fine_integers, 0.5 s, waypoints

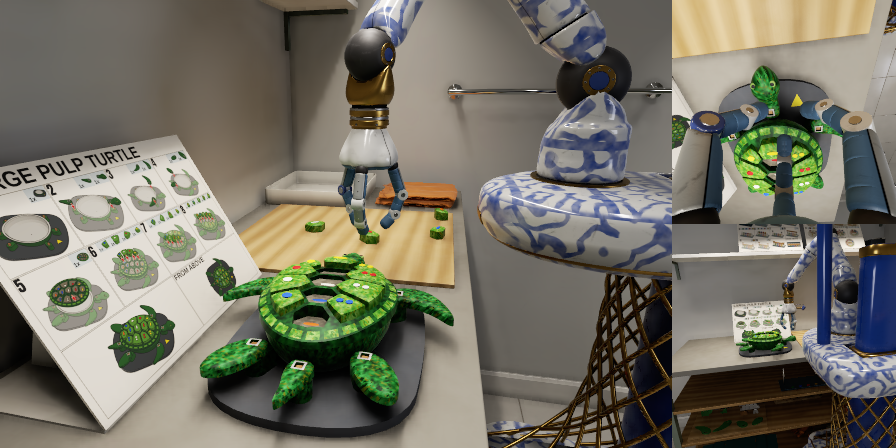R 412 191 938, 0 0 -100, -80 60 0, 40, tips 0 -27 146, 25 14 147, -24 14 146. Base. Camera 301 887 1149, 22 -93 -29, -97 -23 -1
41215,19138,93774,14101,-28067,-31,3954,0,-2723,14621,2456,1378,14650,-2396,1432,14627,0,0,0

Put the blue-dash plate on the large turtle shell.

38296,10327,92106,2716,-31200,84,4143,0,-2920,14649,2456,1478,14650,-2530,1523,14634,0,6,0
